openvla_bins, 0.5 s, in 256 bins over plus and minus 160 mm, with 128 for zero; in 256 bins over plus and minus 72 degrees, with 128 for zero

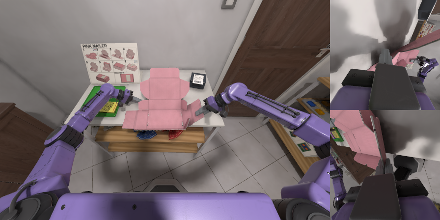R 193 21 631, -61 49 62, 79 37 49, 7. L -173 -60 776, 81 27 52, 57 -50 -65, 0. Base. Head 0 52. Camera 609, 0 -61 -79

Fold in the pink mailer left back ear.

128 128 128 128 128 128 0 154 141 86 127 116 137 1 128 128 128 128 128
